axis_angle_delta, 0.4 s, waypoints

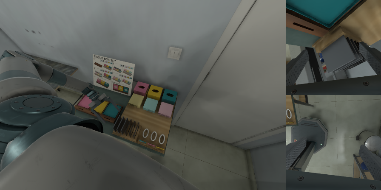R 351 -329 551, 0 0 -100, 0 -100 0, 128. L 296 423 88, -12 -75 -65, 89 -37 26, 122. Base. Camera 116 39 837, 50 30 -81, 52 -86 0

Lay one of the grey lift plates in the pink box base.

right position: 0.0 0.0 0.0
left position: -2.0 -2.5 0.3; rotation: -0.61 0.41 0.68 29.8
base: 0.0 0.0 0.0
